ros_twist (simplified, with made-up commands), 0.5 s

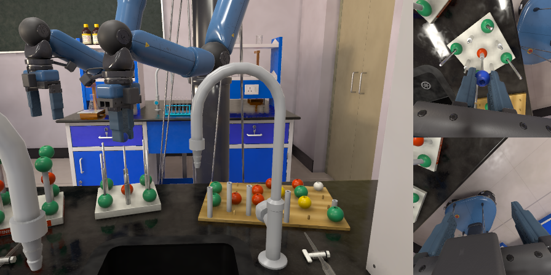R 488 -251 1002, 0 0 -100, -10 -99 0, 94. L 520 50 972, 0 0 -100, -100 7 0, 23. Base. Camera 1067 521 1135, -88 -40 -24, -41 91 -1

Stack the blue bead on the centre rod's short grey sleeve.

right_twist: {linear: {x: 0.000, y: 0.000, z: 0.000}, angular: {x: 0.00, y: 0.00, z: 0.00}}
right_gripper: {position: 0.094}
left_twist: {linear: {x: 0.000, y: 0.001, z: -0.020}, angular: {x: 0.00, y: 0.00, z: 0.00}}
left_gripper: {position: 0.019}
cmd_vel: {linear: {x: 0.000, y: 0.000}, angular: {z: 0.000}}
